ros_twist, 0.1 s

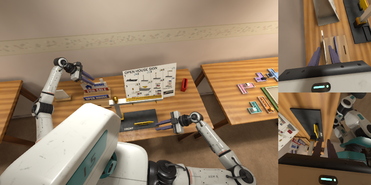R 315 -236 147, -11 75 -66, -99 -14 0, 21. L 604 286 173, 12 -49 -86, -97 -25 1, 35. Base. Camera 67 -122 1008, 50 4 -87, 11 -99 2

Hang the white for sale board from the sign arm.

right_twist: {linear: {x: 0.000, y: 0.000, z: 0.000}, angular: {x: 0.00, y: 0.00, z: 0.00}}
right_gripper: {position: 0.021}
left_twist: {linear: {x: 0.005, y: 0.009, z: -0.049}, angular: {x: 0.00, y: 0.00, z: 0.00}}
left_gripper: {position: 0.035}
cmd_vel: {linear: {x: 0.000, y: 0.000}, angular: {z: 0.00}}
